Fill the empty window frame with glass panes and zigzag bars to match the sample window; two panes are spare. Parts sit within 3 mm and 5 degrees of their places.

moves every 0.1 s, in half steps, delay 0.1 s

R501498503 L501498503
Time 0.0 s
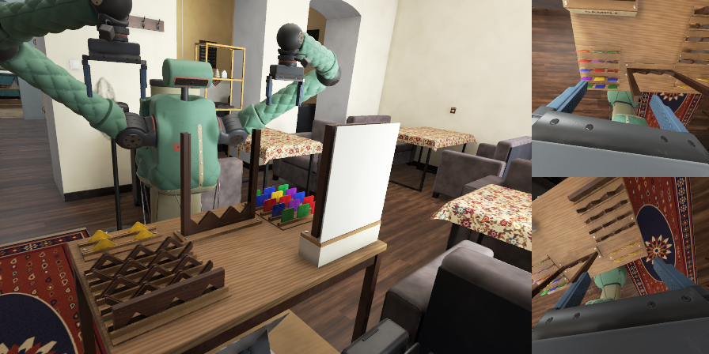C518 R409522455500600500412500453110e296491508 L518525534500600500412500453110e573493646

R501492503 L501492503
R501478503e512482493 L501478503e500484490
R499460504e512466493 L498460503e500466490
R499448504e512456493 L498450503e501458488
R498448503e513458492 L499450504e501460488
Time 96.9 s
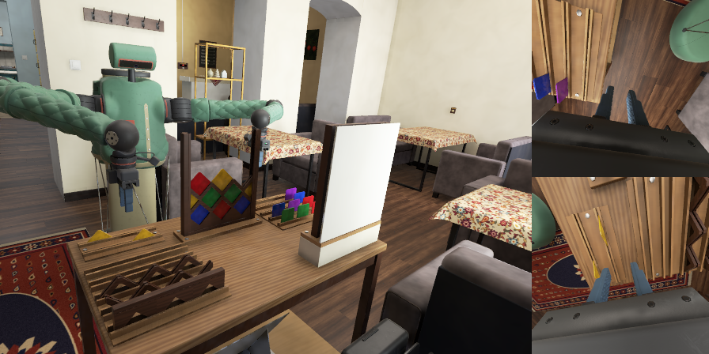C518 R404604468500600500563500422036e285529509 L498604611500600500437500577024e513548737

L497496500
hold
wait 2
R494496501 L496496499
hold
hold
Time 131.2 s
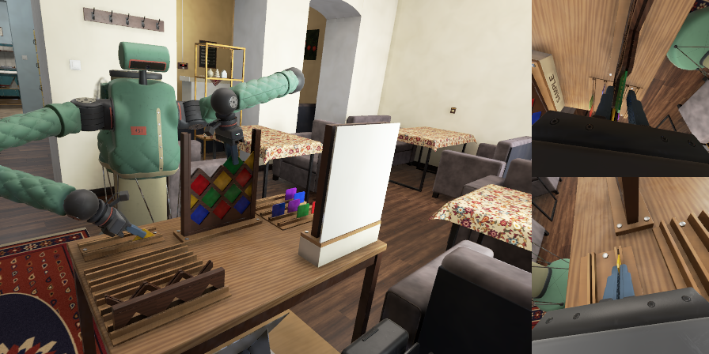C518 R410634485560564548563500422002e255574483 L477578524517598514437500578024e528504627

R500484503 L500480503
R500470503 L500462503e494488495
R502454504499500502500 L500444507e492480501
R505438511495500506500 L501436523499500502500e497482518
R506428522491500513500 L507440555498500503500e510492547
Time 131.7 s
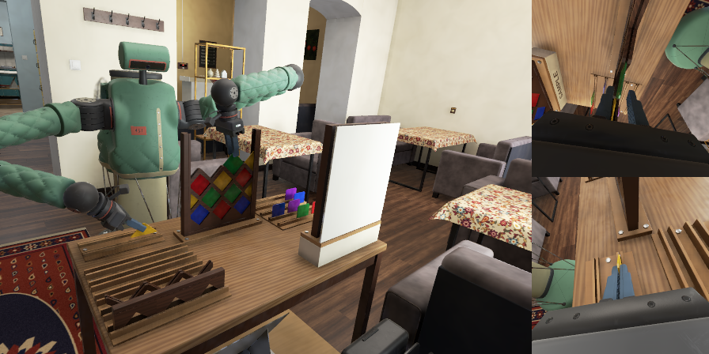C518 R410627485559565548563500422002e255571483 L477569525516598513437500578024e527501629

R511420533486500519500 L514450585496500505500e522502575
R514420542479498525500 L521470600496500505500
R514422545477498528500 L533490601496500505500
R514428545477500528500 L546502596496500505500
R515432543477500528500 L559512585496500505500
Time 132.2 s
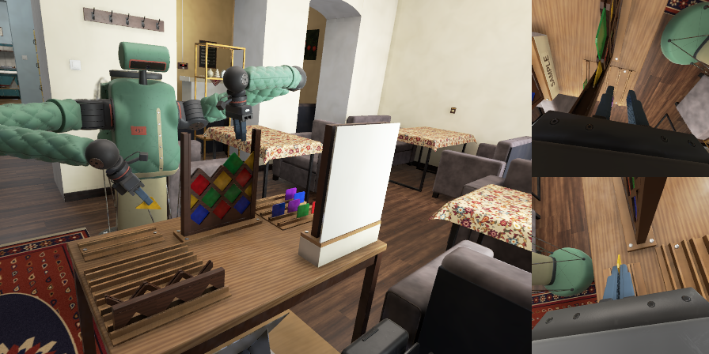C518 R413607494544582536563500422002e262553479 L483561548513599510437500578024e533502652

R514434545478500531500 L570518576e524552592
R514436545479500529500 L577528561500500503500e519550579
R514434545477500528500 L581544545e515550558
R515436543476500529500e593410501 L582558523502498497500
R518440540478500531500e595412505 L577564500505498494500
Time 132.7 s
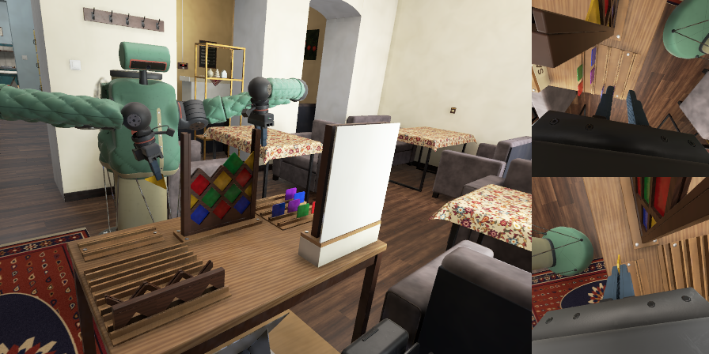C518 R417590506521596516562500422002e279531477 L503570564510599509437500578024e539516677

R522438538477498528500e602414513 L573570482507500490500
R522440534477498528500 L570572472507500490500
R525442531477500528500 L567570470507500490500
R530444530477500528500 L566570467505500489500
R536450522477500528500 L565572466505502489500
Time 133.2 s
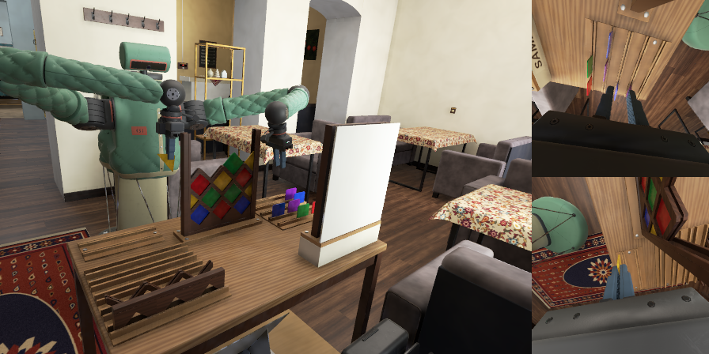C518 R424575515494600495563500422002e304507482 L523590559517597515437499577024e541523674

R545452510476500529500 L566574464507502488500e503510435
R551460498477500528500e620440549 L563576465507500490500e501510434
R557468487477500528500e623424568 L562578466505500489500e501518434
R558478478477500528500e623416586 L555576473504500491500e502524440
R562482469474500528500e631420599 L543572479503500492500e503528445
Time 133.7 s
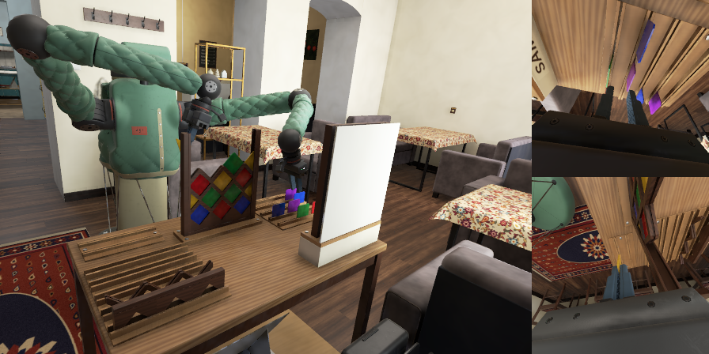C518 R440564514466590473563501422002e340482500 L543613549525594522437499577024e542528659

R557492460477500525500e624450588 L528566489502500494500e506546462
R547510450479498522500e608492559 L518558496e508554476
R527526450484498518500e579524524 L509548502
R500540460e547534497 L502532501
R483544473496500502500e523532485 L497518500
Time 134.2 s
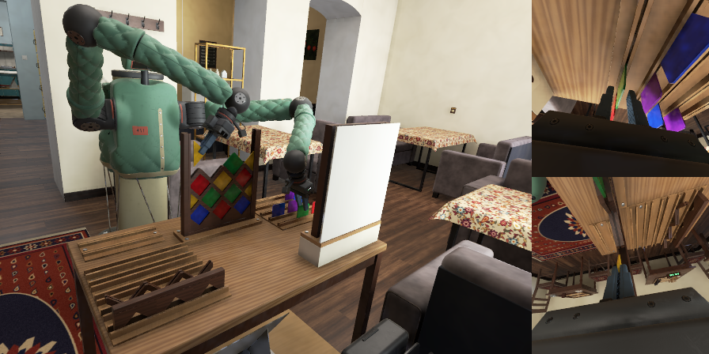C518 R451567504450577460563500422002e359476514 L548628548528593523437500577024e544536656

R479536485 L496504502
R486526492
R492516497
R494508498
hold
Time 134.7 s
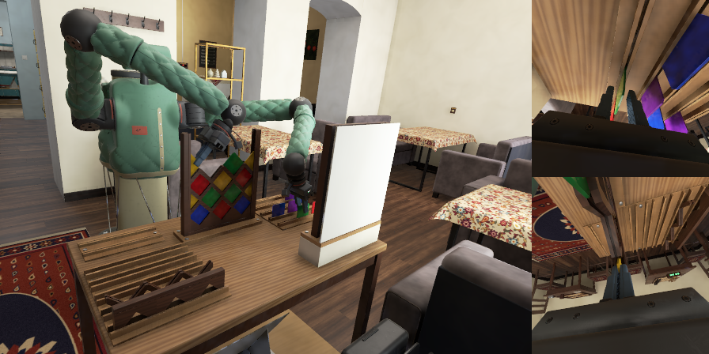C518 R448576501450577460563500422002e360479511 L548629548528593523437500577024e544537656

R496498499
hold
hold
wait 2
R494498501 L496496499
hold
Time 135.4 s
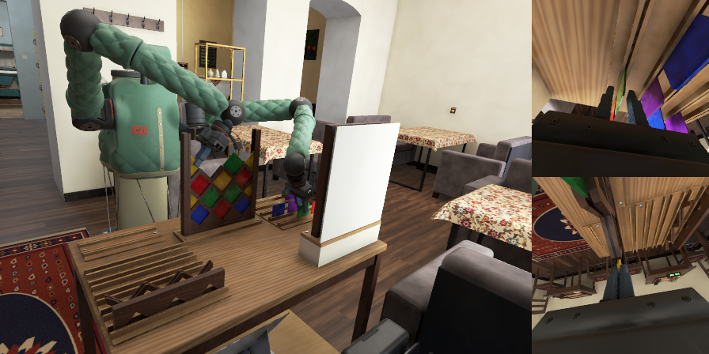C518 R447576500450577460563500422002e360479510 L548629548528593523437500577024e544537656

R496496499 L496496499
hold
L497496500
hold
R497502500
R496508499
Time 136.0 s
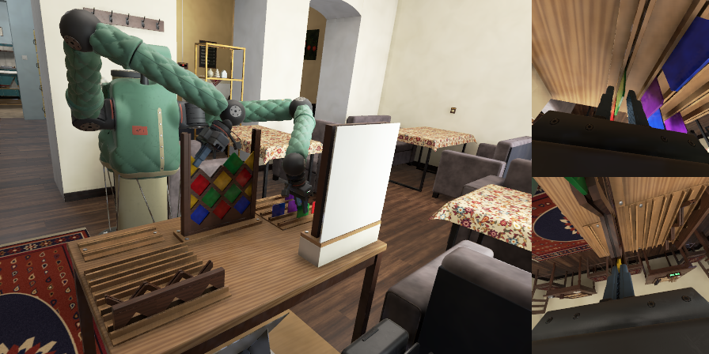C518 R447576500450577460563500422002e359479510 L548629548528593523437500577024e544537655

R496512499
R496510499
R496508499
R497506500
hold
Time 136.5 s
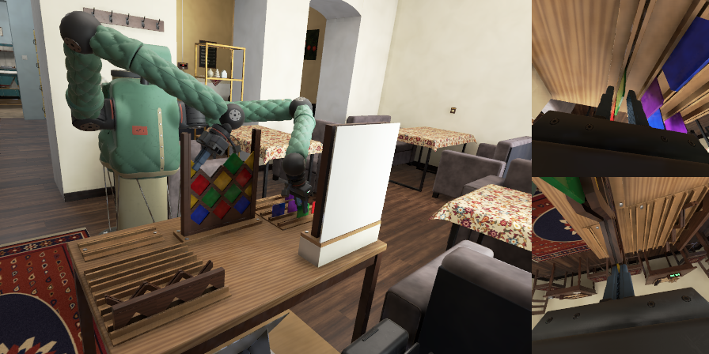C518 R447579500450577460563500422002e360481510 L548629548528593523437500577024e544536655

hold
R497500500
hold
R497500500500500500534 L497496500500500500476
hold
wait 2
